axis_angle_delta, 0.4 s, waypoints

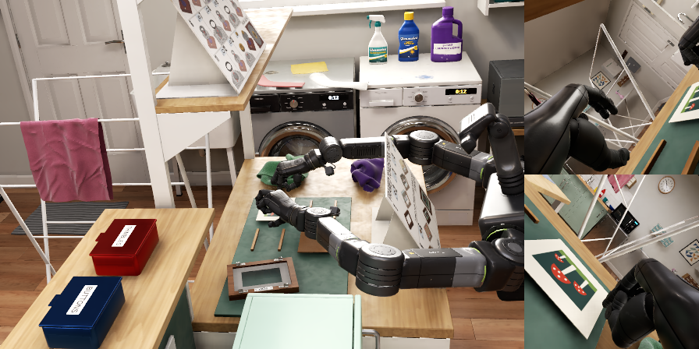R 818 -129 40, 44 14 -89, 73 52 44, 0, tips 22 44 81, 18 48 125, 6 43 75, -10 40 66, -23 39 60. L 745 126 112, 73 -22 -64, -55 37 -75, 53, tips 15 -12 125, 24 -79 125, 6 -81 125, -10 -40 66, -21 -39 60. Base. Camera 52 1511 975, 41 -81 -43, -91 -41 -9

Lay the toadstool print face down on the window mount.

right position: 0.0 0.0 0.1; thumb: 0.0 0.0 0.0; index: 0.0 0.0 0.0; middle: 0.0 0.0 0.0; ring: 0.0 0.0 0.1; little: 0.0 0.0 0.0
left position: 1.4 -4.2 0.1; rotation: 0.15 -0.22 -0.96 16.2; gripper: 4.0; thumb: 0.0 -0.6 0.0; index: 0.0 0.7 0.0; middle: 0.0 0.8 0.0; ring: 0.0 0.0 0.0; little: 0.0 0.0 0.0
base: 0.0 0.0 0.0
